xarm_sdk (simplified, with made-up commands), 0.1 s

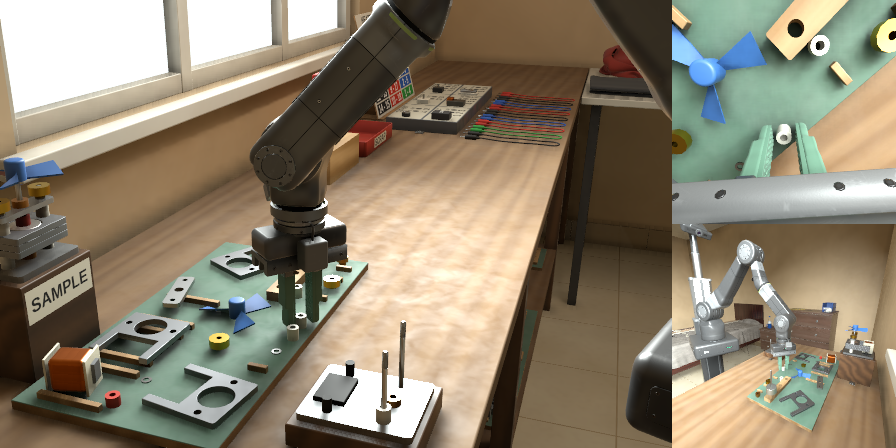R 560 195 30, 0 0 -100, -34 -94 0, 23. Base. Camera -18 809 466, 61 -72 -35, -76 -65 0
arm.set_servo_cartesian([559.6, 195.2, 29.8, -179.9, 0.1, -19.7])
arm.set_gripper_position(175)
base.move(0.0, 0.0, 0.0)

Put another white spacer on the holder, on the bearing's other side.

arm.set_servo_cartesian([560.2, 195.3, 29.4, -179.8, 0.1, -19.7])
arm.set_gripper_position(0)
base.move(0.1, 0.2, 0.0)
